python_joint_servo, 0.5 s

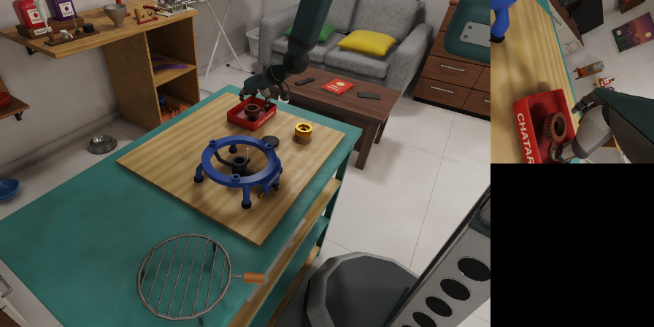R joints -7 85 83 -35 -34, 657 64 86, 28 -30 -91, 84 54 8, 48, tips 15 4 125, 15 90 126, 6 44 74. Torso joints 936. Camera 9 757 605, 54 -54 -65, -70 -71 2
arm.servo_j([-0.116, 1.485, 1.442, -0.612, -0.589])
arm.gripper.move(0.048)
arm.move_thumb(0.015, 0.004, 0.125)
arm.move_index(0.015, 0.090, 0.126)
arm.move_middle(0.006, 0.044, 0.074)
torso.move(0.936)

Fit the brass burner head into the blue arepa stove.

arm.servo_j([-0.107, 1.349, 1.880, -0.913, -0.632])
arm.move_index(0.016, 0.091, 0.126)
